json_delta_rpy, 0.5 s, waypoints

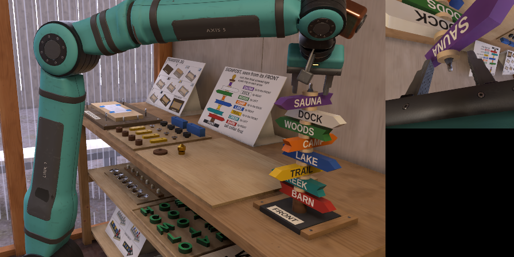R 544 -435 1145, 53 41 -74, -61 79 1, 58. Camera -241 -982 1288, 61 75 -26, 78 -62 1

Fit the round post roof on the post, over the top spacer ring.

{"arm": {"position": {"x": 35.5, "y": 92.6, "z": 28.9}, "rotation": {"roll": -0.4, "pitch": -0.5, "yaw": 0.0}}}
